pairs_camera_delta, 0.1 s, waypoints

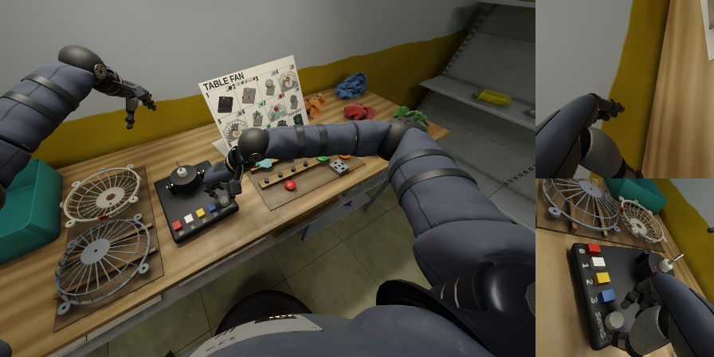R -133 53 531, 0 65 76, -98 -13 11, 19, tips 16 23 125, 16 71 125, 7 44 66, -10 41 58, -22 41 52. L -428 -213 605, -33 54 77, -22 75 -62, 96, tips 15 12 123, 21 -106 124, 4 -106 125, -13 -107 122, -28 -104 102. Camera 507, 0 -64 -77

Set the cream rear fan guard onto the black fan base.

R: position x=+0 y=-21 z=-26 grip=+2 thumb thumb_x=-1 thumb_y=-1 thumb_z=+0 index index_x=-1 index_y=+0 index_z=+0 middle middle_x=-1 middle_y=+0 middle_z=+9 ring ring_x=+0 ring_y=-1 ring_z=+6 little little_x=+0 little_y=-1 little_z=+6 | L: position x=+0 y=-1 z=+0 rotation rx=+0.0 ry=-0.4 rz=+0.3 thumb thumb_x=+0 thumb_y=+0 thumb_z=+0 middle middle_x=+0 middle_y=+0 middle_z=+0 ring ring_x=+0 ring_y=+0 ring_z=+0
